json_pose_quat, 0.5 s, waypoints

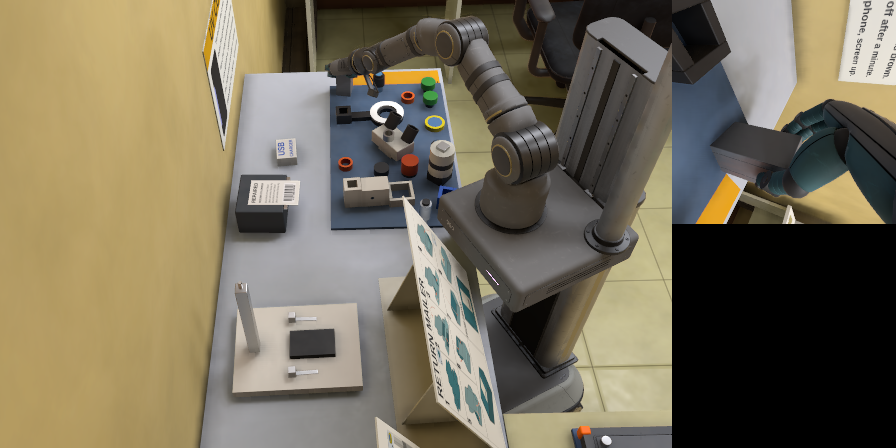R 125 -646 69, -39 -54 -75, 81 -59 0, 34, tips 13 14 104, 17 61 105, 3 61 105. Base. Camera 792 702 1225, -27 -59 -76, -89 45 -3
{"arm": {"position": [0.125, -0.646, 0.069], "rotation": [0.162, 0.832, 0.424, -0.318], "gripper": 0.034, "thumb": [0.013, 0.014, 0.104], "index": [0.017, 0.061, 0.105], "middle": [0.003, 0.061, 0.105]}, "base": [0.000, 0.000, 0.000]}

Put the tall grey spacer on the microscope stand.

{"arm": {"position": [0.132, -0.642, 0.089], "rotation": [0.164, 0.829, 0.432, -0.316], "gripper": 0.020, "thumb": [0.015, 0.037, 0.099], "index": [0.017, 0.047, 0.101], "middle": [0.003, 0.054, 0.103]}}
